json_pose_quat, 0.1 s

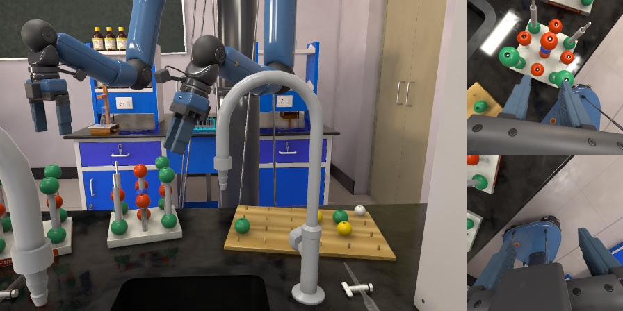R 487 -251 1002, 0 0 -100, -10 -99 0, 94. L 453 94 976, 33 -24 -91, -59 -81 0, 41. Base. Camera 1067 521 1135, -88 -40 -24, -41 91 -1
{"right": {"position": [0.487, -0.251, 1.002], "rotation": [0.001, -0.999, 0.051, 0.001], "gripper": 0.094}, "left": {"position": [0.453, 0.094, 0.976], "rotation": [0.066, 0.930, -0.302, 0.199], "gripper": 0.041}, "base": [0.000, 0.000, 0.000]}

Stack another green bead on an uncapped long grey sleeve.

{"right": {"position": [0.487, -0.250, 1.002]}, "left": {"position": [0.456, 0.135, 0.954], "rotation": [0.056, 0.941, -0.252, 0.220], "gripper": 0.047}}
